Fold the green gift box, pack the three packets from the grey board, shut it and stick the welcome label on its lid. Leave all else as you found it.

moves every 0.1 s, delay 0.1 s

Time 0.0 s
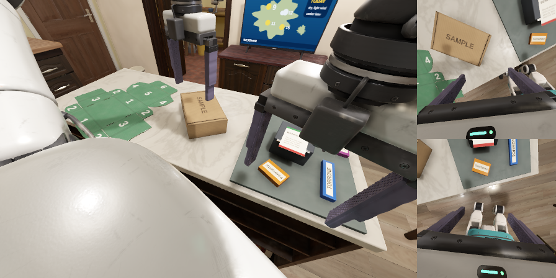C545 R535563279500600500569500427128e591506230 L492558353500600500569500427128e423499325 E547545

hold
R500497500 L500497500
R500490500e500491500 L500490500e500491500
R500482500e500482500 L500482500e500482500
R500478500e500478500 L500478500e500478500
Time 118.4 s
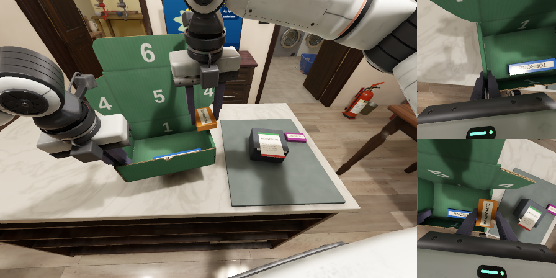C546 R498571332497599515597499524053e573517312 L447591308495597524597499524009e386542258 E486546

R448500496e451498498
R455502496e459500496
R465505497e468501495
R478507499
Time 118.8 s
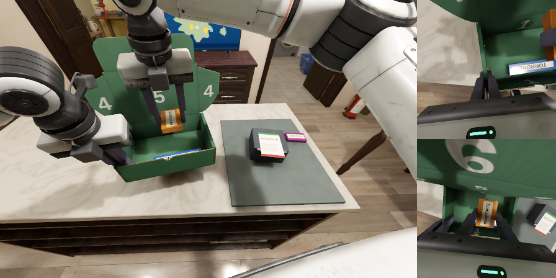C546 R476571330497599515597499524053e552516311 L447591308495597524597499524009e386542258 E486546

R488511500
R495524501
R497535502500500501500
R499535502
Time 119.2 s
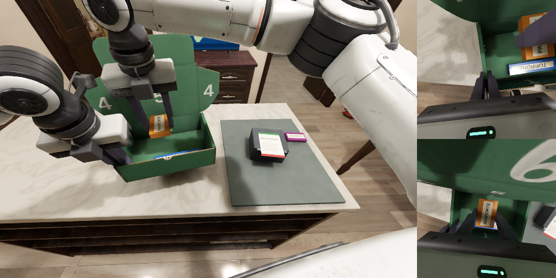C546 R469577330497599515597499524053e546518311 L447590308495597524597499524009e386542258 E486546

R500529502
R500521500
R500516500
R500513500e501503501
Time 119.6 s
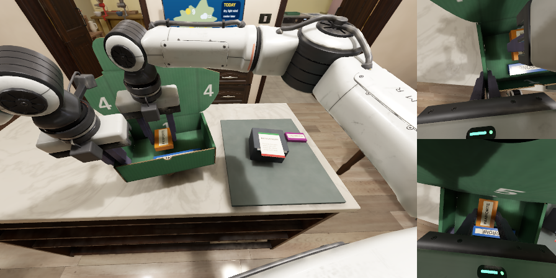C546 R469591330497599515597500524053e546525313 L447590308495597524597499524009e385542258 E486546

R501512500500500500509
R500508500
R500503500
hold
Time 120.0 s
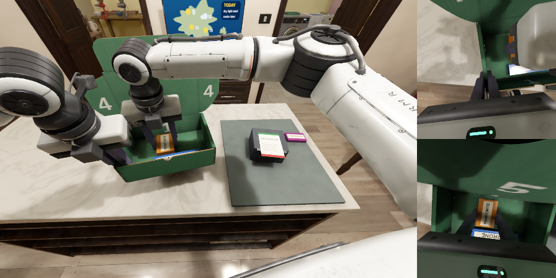C546 R469596331496599515597500524053e546527313 L447591308495597524597499524009e385542258 E486546

hold
hold
hold
hold
R500486500
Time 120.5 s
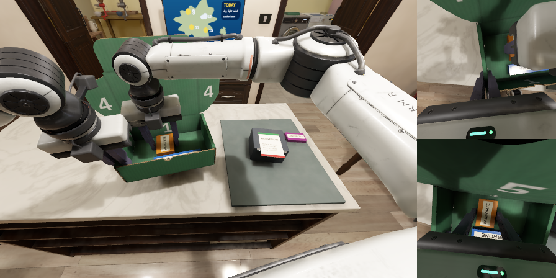C546 R469596331496599515597500524062e546527313 L447591308495597523597499524009e386542258 E486546

R500470500
R500457499
R501452497
R503461498e500480494
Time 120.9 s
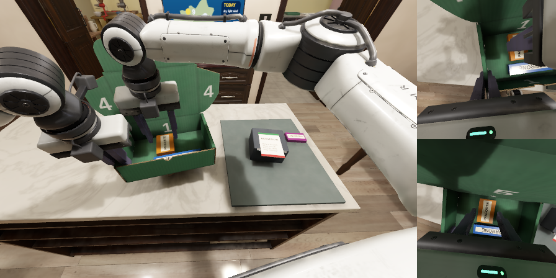C546 R469585330496599515597500524062e546523312 L447591308495597523597499524009e386542258 E486546

R506476499e504485496
R516485500500497500500
R527488501500494500500
R540493503499491499500
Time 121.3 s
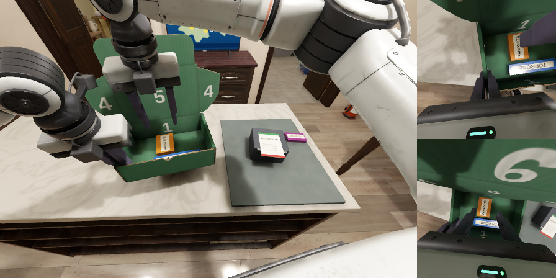C546 R472572330496599515597500526062e549516311 L447591308495597523597499524009e386542258 E486546

R550497504499488499500
R554500504499487499500e553505501
R555501504499488498500e552505497
R554501503499488498500e550508494
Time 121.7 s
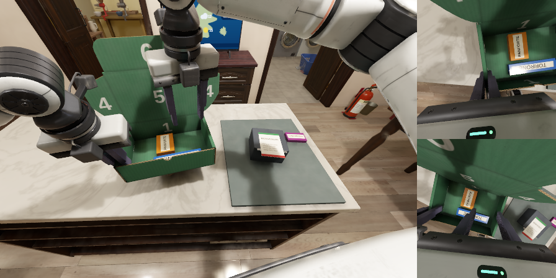C546 R492570331494599514591500542062e570517312 L447591308495597523597499524009e385542258 E486546

R554501503499488498500e549508490
R555501504499488498500
R554501505499488498500
R553503508499488499500
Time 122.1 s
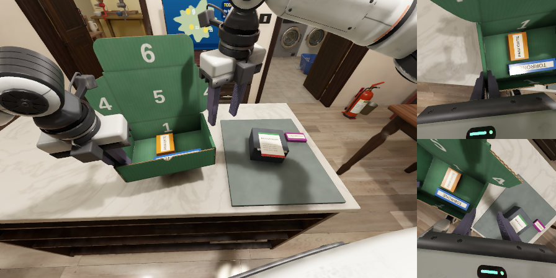C546 R516570333494599512582498558062e592521308 L447591308495597523597499524009e386542258 E486546

R553504512499488499503
R552505516499488498500
R550506520499488498500e525507483
R549507522499488498500
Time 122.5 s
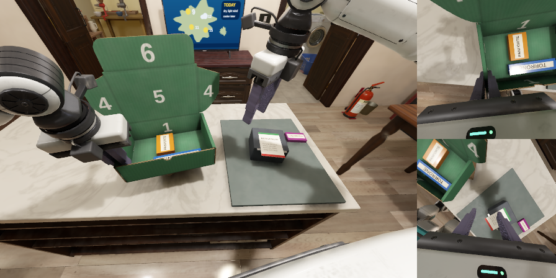C546 R539572338492599509570499572062e609527300 L447590308495597523597499524009e385542258 E486546

R549506523499488498500
R549507522499488498500
R549507523500488499500
R549507523500488499500
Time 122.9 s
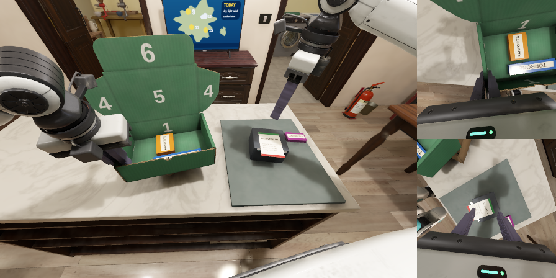C546 R561575348493600506556499583065e617530294 L447591308495597523597499524009e385542258 E486546

R549507523500488498500
R548507523500487498500e504500495
R548508523500487499500
R542512520500488499500
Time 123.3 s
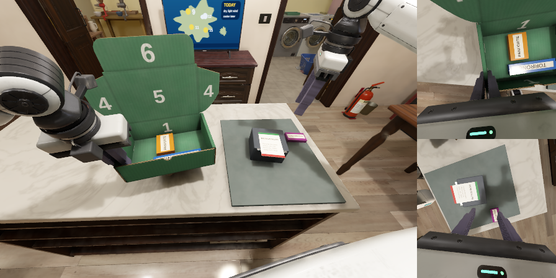C546 R582578358493600504539500592065e620532291 L447591308495597523597499524009e386542258 E486546

R534519516500488498500
R523529512501488498500
R514538507500488498500
R508547503500489498500
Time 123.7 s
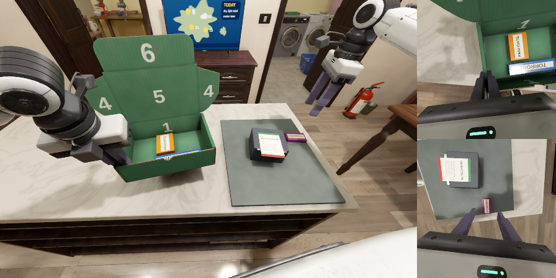C546 R597586365493600502522500598065e620535292 L447591308495597523597499524009e386542258 E486546

R502550501500489499500
R500542500500493500500
R499530500e502506500
R499516500
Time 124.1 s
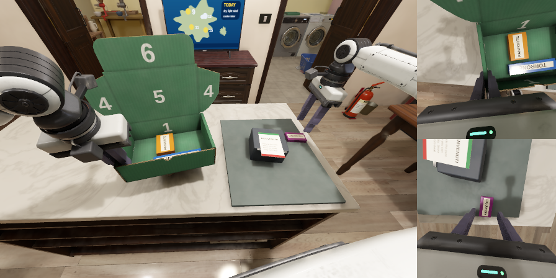C546 R600606365495600500507501600065e620541292 L447591308495597523597499524009e385542258 E486546

hold
hold
hold
hold
R500511500
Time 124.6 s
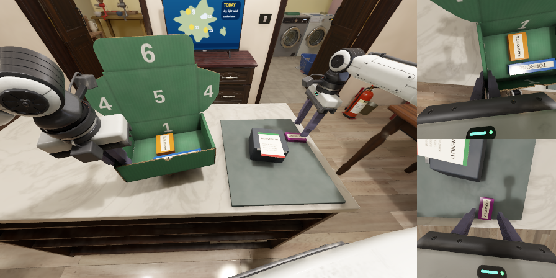C546 R599611365495600500507500600065e620542292 L447591308495597523597499524009e386542258 E486546

R500522500500500500497
R500528500
R500525500
R500515500
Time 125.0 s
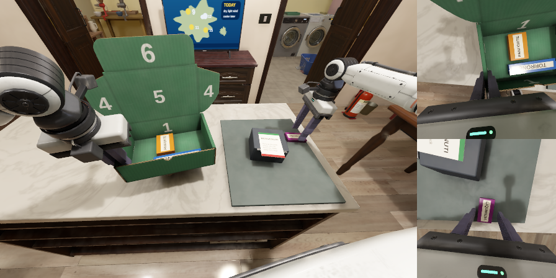C546 R599618366495600500507500600065e619544292 L447591308495597523597499524009e386542258 E486546

R500505500
hold
R500499500500500500497
hold
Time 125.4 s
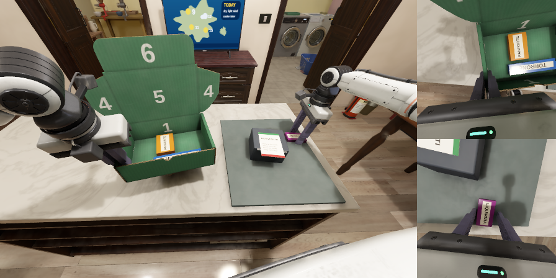C546 R599622366495600500507500600062e619546293 L447591308495597523597499524009e386542258 E486546

R500500500500500500497
hold
R500500500500500500497
hold
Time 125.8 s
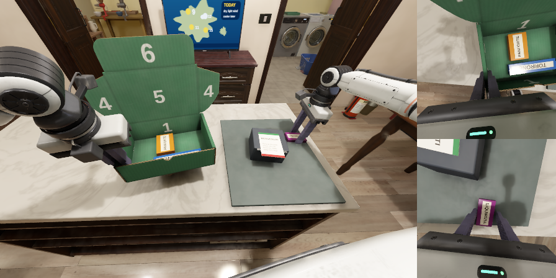C546 R599622366495600500507500600056e619546293 L447591308495597523597499524009e386542258 E486546

R500500500500500500497
hold
R500500500500500500497
hold
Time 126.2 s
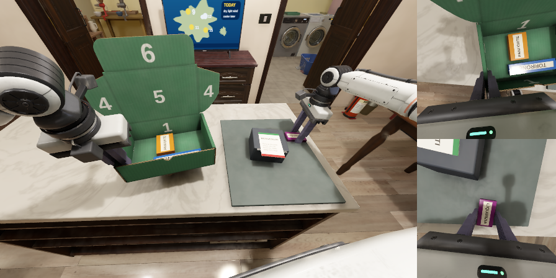C546 R599622366495600500507500600050e619546293 L447591308495597523597499524009e386542258 E486546

R500500499500500500497
hold
R501499500500500500497
R501498500500500500497
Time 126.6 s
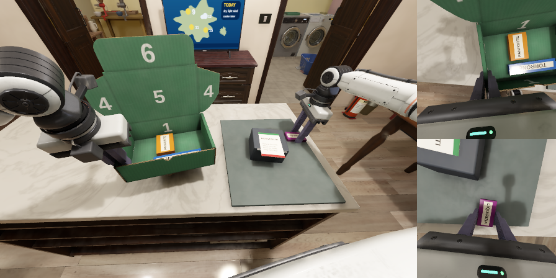C546 R599622365495600500507500600047e619546292 L447591308495597523597499524009e386542258 E486546

R500495500
R500490500500500500497
R500485500
R500478500
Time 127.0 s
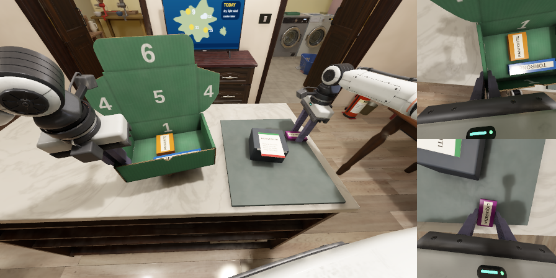C546 R599620365495600500507500600047e619545292 L447591308495597523597499524009e386542258 E486546

R500472500500501500500
R499464500500505500500
R499460500500511500500e500486499
R499456499500515500500e500483499
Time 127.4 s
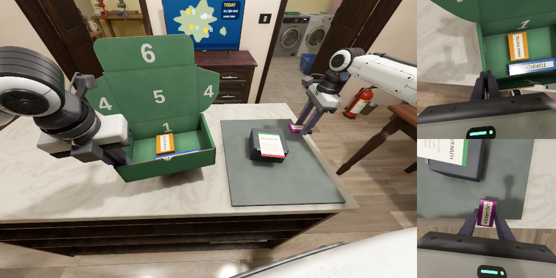C546 R599608366495600501510500599047e620542292 L447591308495597523597499524009e386542258 E486546

R497455498500517500500
R491459495500518500500
R482465493500518500500
R474473488499517500500
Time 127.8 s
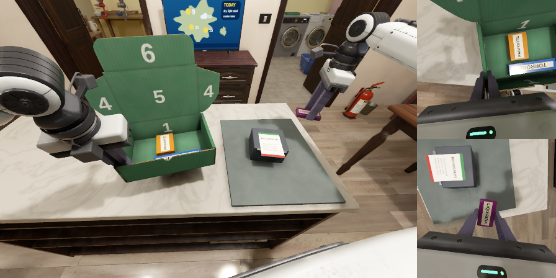C546 R597589365495600502535500594047e620535291 L447591308495597523597499524009e386542258 E486546

R466480485499517500500
R460487482500518500500
R456491480500518500500
R455492479500518501500e495493504
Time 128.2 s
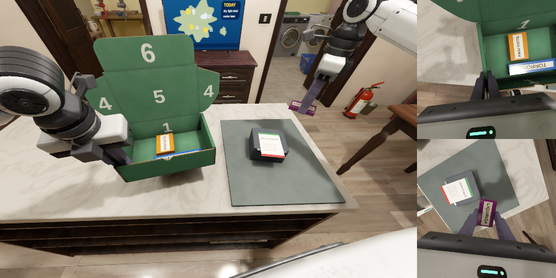C546 R583580358496600504558499581047e619533292 L447591308495597523597499524009e386542258 E486546

R454492478499518501500
R454491478499518501500
R454491479499518501500
R454491479500518501500
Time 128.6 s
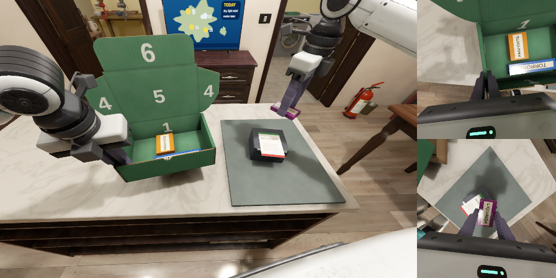C546 R564576349497600505578499563047e616530295 L447590308495597523597499524009e386542258 E486546

R455492479500518500500
R455492479499519500500e478487514
R456492480499518501500
R464493483500514501500
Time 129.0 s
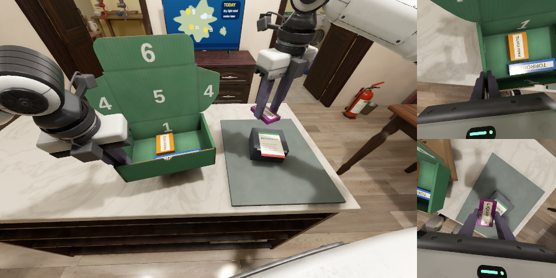C546 R544573340499600505592499539047e607526301 L447590308495597523597499524009e386542258 E486546

R474495488500510501500
R487497493500506501500
hold
hold
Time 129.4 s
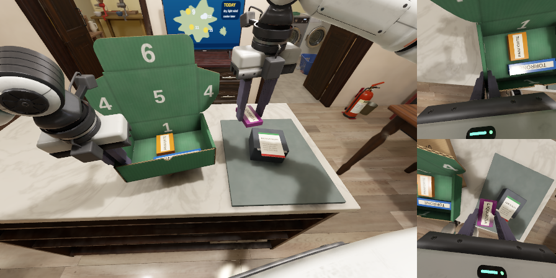C546 R532570335499600505597499524047e600523305 L447591308495597523597499524009e386542258 E486546

hold
R487500500
R474500500
R461501500
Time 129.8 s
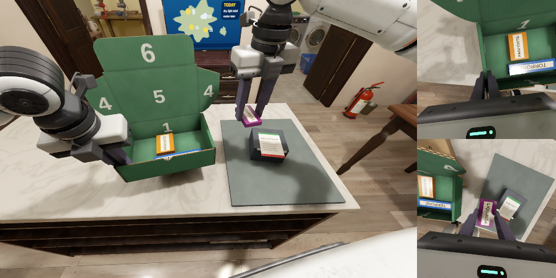C546 R530570335499600505597500524047e599523306 L447590308495597523597499524009e385542258 E486546

R454501500
R451500499e457492512
R451500499e456492509
R452500499e456493506
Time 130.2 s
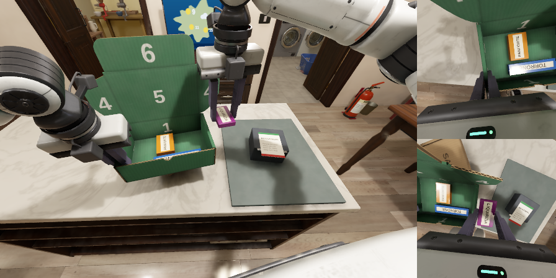C546 R511571334499600505597499524047e582521311 L447591308495597523597499524009e386542258 E486546

R454501499
R464503499
R475507500
R486509501
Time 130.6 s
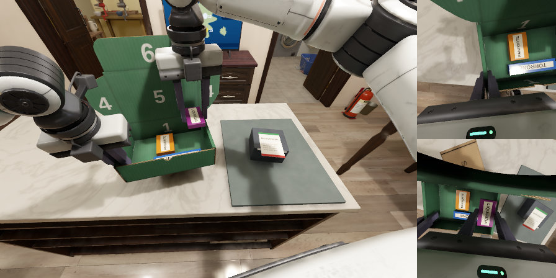C546 R492571334500600505597499524047e564519313 L447591308495597523597499524009e386542258 E486546

R492513501
R496525501
R498535501
R499534502
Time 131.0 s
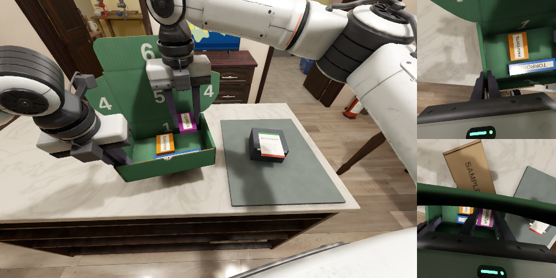C546 R488578334499600505597500524047e561522314 L447590308495597523597499524009e386542258 E486546

R499527502e502510502
R500520501
R500515499
R500513499
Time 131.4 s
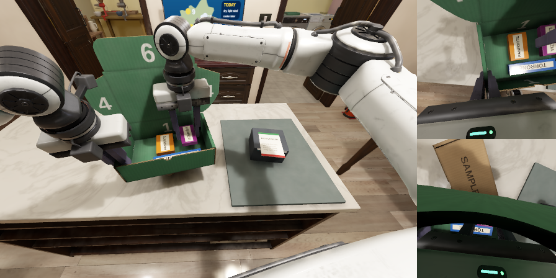C546 R487591335499600505597500524047e561528315 L447590308495597523597499524009e386542258 E486546

R500512500500500500509
R500508500
hold
hold
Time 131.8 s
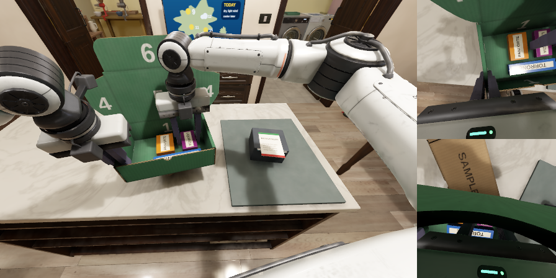C546 R487596335499600505597500524056e561530316 L447591308495597523597499524009e386542258 E486546

hold
hold
R500486500
R500471500
R500457499
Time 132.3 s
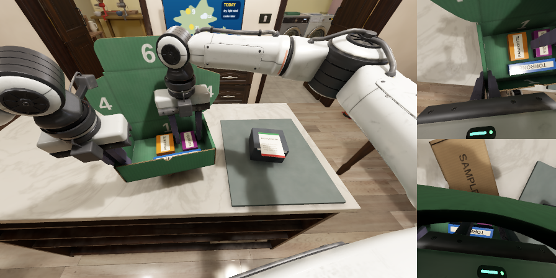C546 R487592335499600505597500524056e561529316 L447591308495597523597499524009e386542258 E486546

R501450498e498475494
R506454496500499500500e502475494
R512462494499497500500
R525469492498493499500
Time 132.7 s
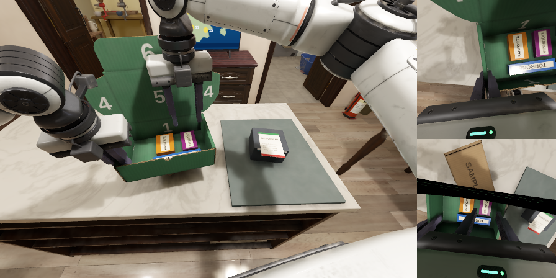C546 R489572334499600505597500525056e561520314 L447591308495597523597499524009e386542258 E486546

R537472489498489499500
R544473487498488499500e539483490
R545475487497488498500e539478485
R537480489497490498500e531481486
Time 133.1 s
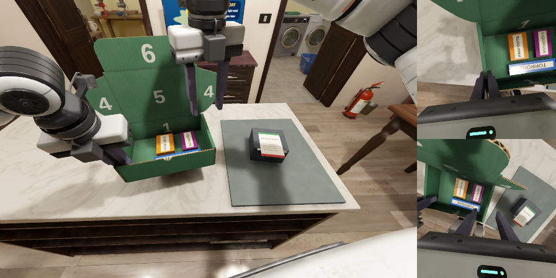C546 R505560329499600503592500540056e574514311 L447591308495597523597499524009e386542258 E486546

R527486492498492499500e522490490
R514493496
hold
R500500500
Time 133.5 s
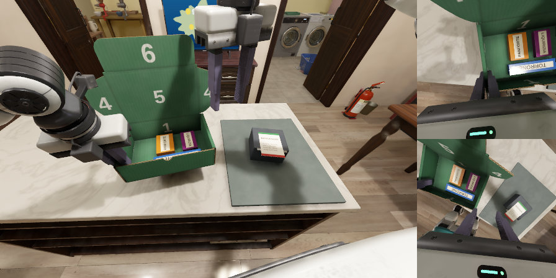C546 R515555326500600500588500548056e584509306 L447590308495597523597499524009e386542258 E486546

hold
hold
B498500505
B494500515
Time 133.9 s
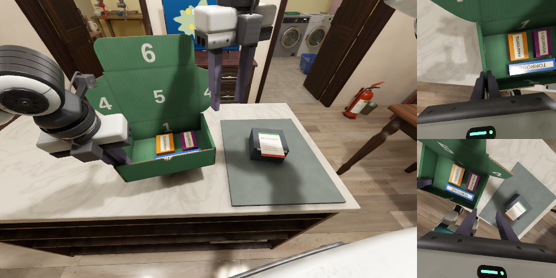C546 R515555326500600500588500548056e584509306 L447590308495597523597499524009e386542258 E486546

B489500527
L499498498 B485499537
R499499499 B481499546
B477499555
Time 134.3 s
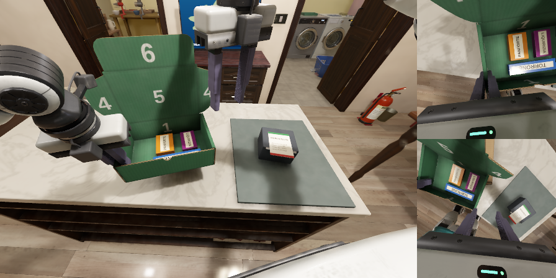C546 R515555326500600500588500548056e585509306 L447590308495597523597499524009e386542261 E486546

R499499499500499500500 L500499499501500498500 B474499562
R499499499 L500498499 B472498568
B471498573
B469498577
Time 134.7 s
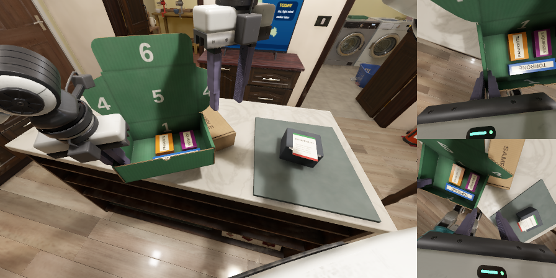C546 R514555326500600500587500549056e586509306 L447590308496597523597499524009e386542262 E486546

B468498579
L500499499 B468497579
B468497577
B469498575
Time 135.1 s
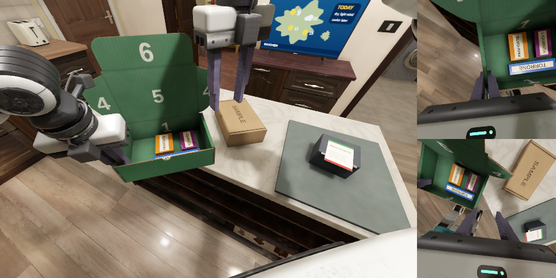C546 R514555326500600500587500549056e586509306 L447590307496597523597499524009e386542263 E486546

B472498571
B474498565
B476499558
L502499501 B480499550
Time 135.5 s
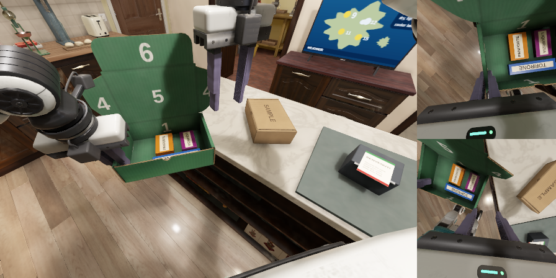C546 R514555326500600500587500549056e585509306 L447590307496597523597499524009e386542261 E486546

B484499541
R501501501 B487500531
B491500521
L501499500 B496500510
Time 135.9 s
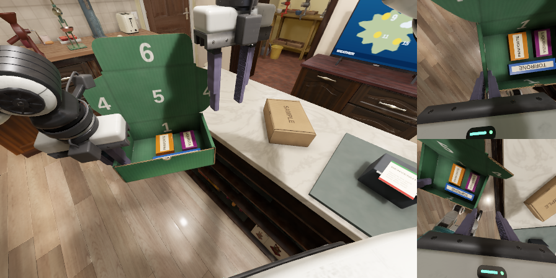C546 R514555326500600500587500549056e584509306 L447590308496597523597499524009e385542259 E486546

R501500500500501500500 L502499501 B502500504
L502499502501500499500 B508500503
B514500506
B520500509
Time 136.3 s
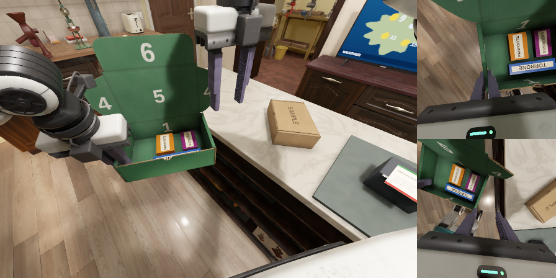C546 R515555326500600500588500548056e584509306 L447590308495597524597499524009e386542257 E486546

B527501513
B533501516
B539501519
B544501521
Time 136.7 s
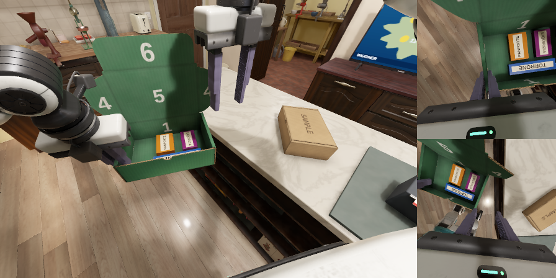C546 R515555326500600500588500548056e585509304 L447590308495597524597499524009e386542257 E486546

B550501523
B554501525
B558501528
B562501530
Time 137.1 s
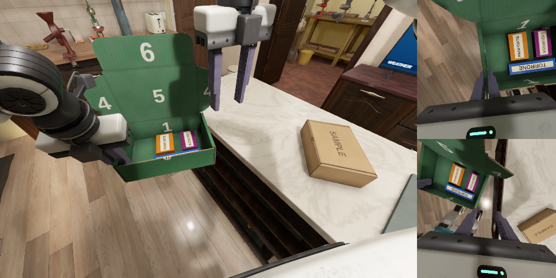C546 R515555326500600500588500548056e585509303 L447590308495597524597499524009e386542256 E486546

R499500500 L500499500 B565502531
B568502532
B570502533
L500499500 B571502533
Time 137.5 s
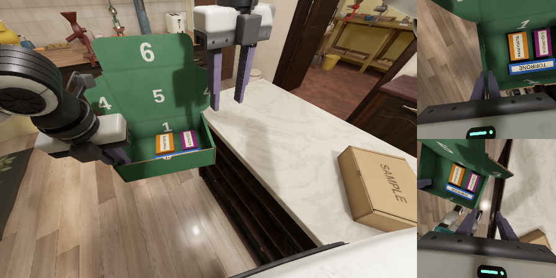C546 R514555326500600500588500548056e586509302 L447590308495597524597499524009e387542255 E486546

B572503534
B572503534
B572502534
B571502534
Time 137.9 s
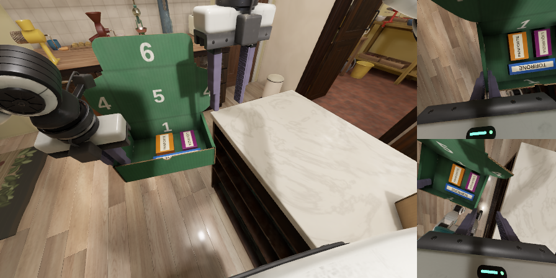C546 R514555326500600500588500548056e586509302 L447590308495597524597499524009e387542255 E486546

B570502533
B567502532
B564502530
B561502529
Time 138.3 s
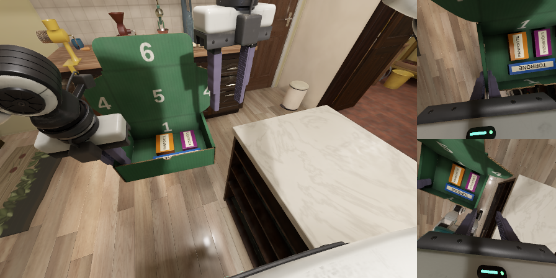C546 R514555326500600500588500548056e586509302 L447590308495597524597499524009e387542255 E486546

B557501527
B553501525
B548501523
B543501520
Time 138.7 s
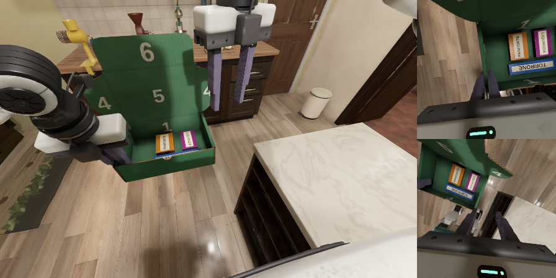C546 R514555326500600500588500548056e585509303 L447590308495597523597499524009e386542256 E486546

B538501518
R501499499 B532500515
L501499500 B525500512
B519500509
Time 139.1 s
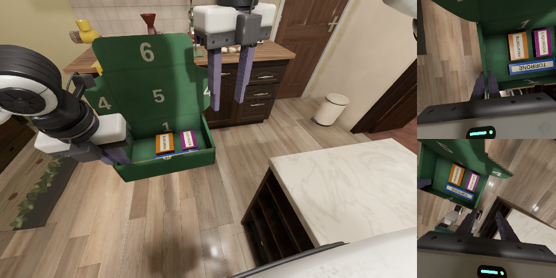C546 R515555326500600500588500548056e584509304 L447590308496597523597499524009e386542256 E486546

B512500506
B506500503
R501500499 B501500499
B500500494
